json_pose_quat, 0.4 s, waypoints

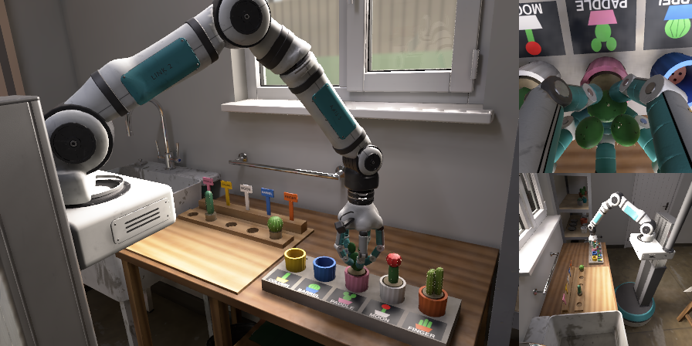R 516 -332 879, -5 1 -100, 84 53 -4, 12, tips 0 -19 146, 19 -7 146, 9 13 146, -4 7 146, -17 -5 146. Base. Camera -286 -651 1383, 76 57 -31, 58 -81 -7
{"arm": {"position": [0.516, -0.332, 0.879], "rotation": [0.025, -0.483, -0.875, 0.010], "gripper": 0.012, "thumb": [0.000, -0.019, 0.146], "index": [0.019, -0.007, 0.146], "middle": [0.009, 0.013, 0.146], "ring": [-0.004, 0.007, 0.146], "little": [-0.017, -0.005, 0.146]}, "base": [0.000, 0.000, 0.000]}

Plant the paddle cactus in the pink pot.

{"arm": {"position": [0.516, -0.332, 0.877], "rotation": [0.024, -0.482, -0.876, 0.010], "gripper": 0.016, "thumb": [0.000, -0.020, 0.147], "index": [0.022, -0.007, 0.146], "middle": [0.010, 0.015, 0.146], "ring": [-0.006, 0.009, 0.147], "little": [-0.018, -0.005, 0.146]}}
